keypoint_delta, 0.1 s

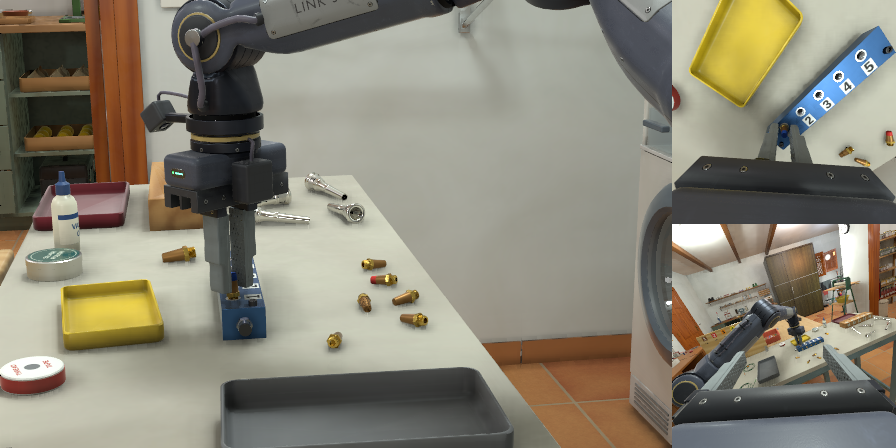R 473 12 912, -99 7 9, 10 22 97, 110. L -103 301 1000, 0 100 0, 69 0 73, 16. Camera 353, 0 25 97, 100 2 0

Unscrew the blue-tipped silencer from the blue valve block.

R500500500499500500499500500 L501499501508500486490500512
